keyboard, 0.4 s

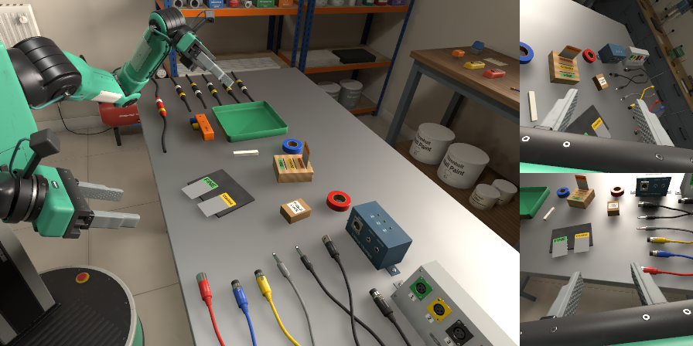R -195 391 383, 66 57 48, 61 -3 -80, 62. L -68 336 795, 74 42 -53, -24 -58 -78, 73. Camera 580, 4 62 78, 100 -7 0

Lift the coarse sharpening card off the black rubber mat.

R> d35 f44 w78 e1 j1 L> a8 r14 s6 k10 q5 j11
